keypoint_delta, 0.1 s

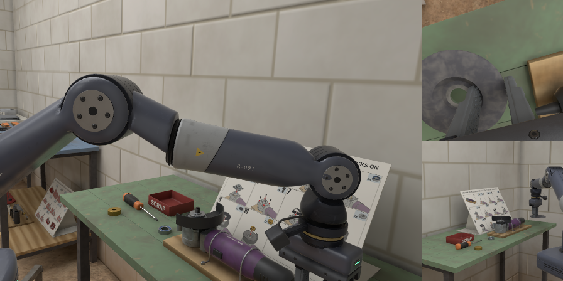R 178 338 449, 0 100 0, -68 0 74, 30. Camera 411, 1 17 98, 100 -6 0

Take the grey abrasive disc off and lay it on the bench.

R505535493480500522522500477
